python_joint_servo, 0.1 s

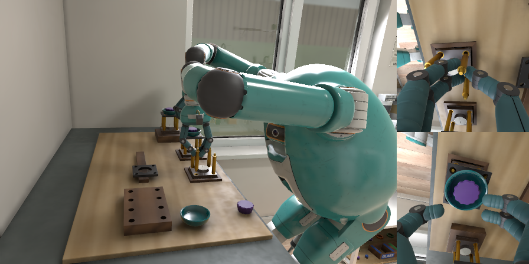R joints 131 84 -82 131 110 -86 54, 391 -193 146, 0 0 -100, 93 36 0, 48, tips 0 -33 130, 12 32 131, -12 32 130. L joints 122 47 -73 113 -76 91 91, 401 21 106, -9 1 -100, 100 -2 -9, 1, tips 0 10 145, 12 -11 147, -12 -4 145. Torso joints 343. Base. Camera 527 839 407, -15 -95 -28, -99 14 5
right.servo_j([2.282, 1.461, -1.434, 2.285, 1.921, -1.505, 0.944])
right.gripper.move(0.048)
right.move_thumb(0.000, -0.033, 0.130)
right.move_index(0.012, 0.032, 0.131)
right.move_middle(-0.012, 0.032, 0.130)
left.servo_j([2.123, 0.826, -1.277, 1.964, -1.326, 1.592, 1.594])
left.gripper.move(0.001)
left.move_thumb(0.000, 0.010, 0.145)
left.move_index(0.012, -0.011, 0.147)
left.move_middle(-0.012, -0.004, 0.145)
torso.move(0.343)
base.move(0.000, 0.000, 0.000)

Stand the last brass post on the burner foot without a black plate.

right.move_thumb(0.000, -0.032, 0.130)
right.move_middle(-0.012, 0.031, 0.130)
left.servo_j([2.118, 0.816, -1.282, 1.947, -1.323, 1.596, 1.585])
left.gripper.move(0.000)
left.move_thumb(0.000, 0.005, 0.143)
left.move_index(0.012, -0.003, 0.144)
